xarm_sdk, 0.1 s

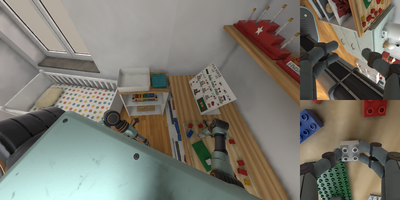R 463 -283 41, 0 0 -100, 64 -77 0, 25, tips 0 -21 144, 12 21 146, -12 21 146. L 194 94 271, -10 -72 -68, -3 -68 73, 39, tips 0 29 146, 12 -28 147, -12 -28 147. Base. Camera 118 27 868, 50 21 -84, 39 -92 0
right.set_servo_cartesian([463.4, -283.1, 40.5, 179.8, -0.1, 39.9])
right.set_gripper_position(172)
right.move_thumb(0.0, -21.1, 144.4)
right.move_index(11.5, 21.5, 146.2)
right.move_middle(-11.5, 21.4, 146.2)
left.set_servo_cartesian([194.0, 93.8, 271.3, 133.0, 2.5, -5.3])
left.set_gripper_position(266)
left.move_thumb(0.0, 29.0, 145.6)
left.move_index(11.5, -27.6, 146.6)
left.move_middle(-11.5, -27.6, 146.6)
base.move(0.0, 0.0, 0.0)

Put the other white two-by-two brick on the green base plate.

right.set_servo_cartesian([428.9, -285.9, 57.1, 179.9, -0.1, 41.5])
right.set_gripper_position(73)
right.move_thumb(0.0, 3.2, 133.4)
right.move_index(11.5, 1.5, 138.6)
right.move_middle(-11.5, 1.5, 138.6)
left.set_servo_cartesian([192.7, 93.8, 271.5, 133.1, 2.4, -5.3])
left.set_gripper_position(265)
left.move_thumb(0.0, 28.9, 145.9)
left.move_index(11.5, -28.0, 145.8)
left.move_middle(-11.5, -28.0, 145.8)
base.move(0.0, 0.1, 0.0)
